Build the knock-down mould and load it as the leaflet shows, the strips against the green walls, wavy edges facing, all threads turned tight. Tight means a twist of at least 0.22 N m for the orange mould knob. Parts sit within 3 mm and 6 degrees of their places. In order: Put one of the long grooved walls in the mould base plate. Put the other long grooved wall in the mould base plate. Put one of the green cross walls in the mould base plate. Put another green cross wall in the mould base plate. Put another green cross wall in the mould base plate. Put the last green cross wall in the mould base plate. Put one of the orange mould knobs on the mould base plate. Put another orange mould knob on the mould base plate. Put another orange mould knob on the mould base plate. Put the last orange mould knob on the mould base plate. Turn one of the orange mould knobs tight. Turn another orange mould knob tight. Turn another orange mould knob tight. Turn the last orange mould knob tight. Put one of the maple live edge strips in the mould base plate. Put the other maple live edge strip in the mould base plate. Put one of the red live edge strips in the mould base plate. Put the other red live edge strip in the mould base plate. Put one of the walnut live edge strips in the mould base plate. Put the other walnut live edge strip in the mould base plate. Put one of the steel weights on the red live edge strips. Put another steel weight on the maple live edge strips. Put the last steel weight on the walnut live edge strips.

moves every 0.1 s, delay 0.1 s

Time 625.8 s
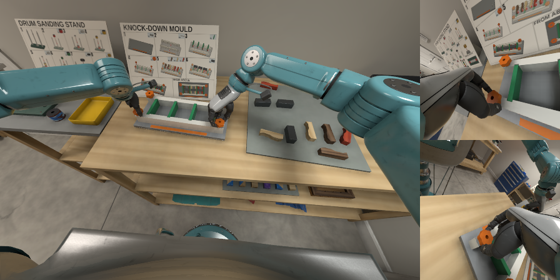C555 R511598339501600501402501479014t511526624i521568625m506543571e583543297 L429597354500600500554500416016t516475624i515432625m507456570e387537287

R500499498499542501500t510529489i495472488m500500497e521471492 L500500500500540499500t500476492i504524492m500500497
R500498497500537501500t516532487i491468485m500500497 L500500500500535499500t500478494i503521494m500500497
R500499500500535501500t516531489i500471488m500500497 L500500500500533499500t501482495i502518494m500500497
R500500499499536501500t510526491i503477492m500500497e501490499 L500500500499534500500t501484496i503516496m500500497
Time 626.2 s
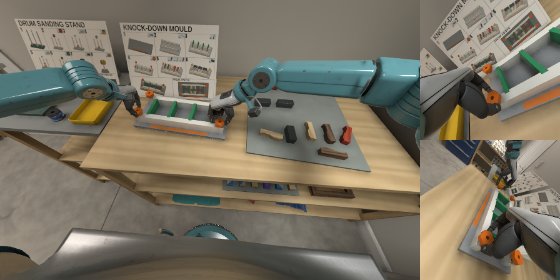C555 R511597339501600500409501541015t513525624i516568625m506543567e593531294 L429597354500600500497500400017t515475624i514431625m507456566e379537277

R499500498500537500500t505521493i502482494m500501498 L499500500500535500500t501486496i503515496
R498499498500539500500t502515496i502487497m500501498 L499500500500536500500t501483496i503517495m500499498
R497499499501540501500m500501499 L499500500500538499500t501481495i503520494
R497499500501542501500t502517495i503482495m500501499 L500500500500540500500t501477494i503523493
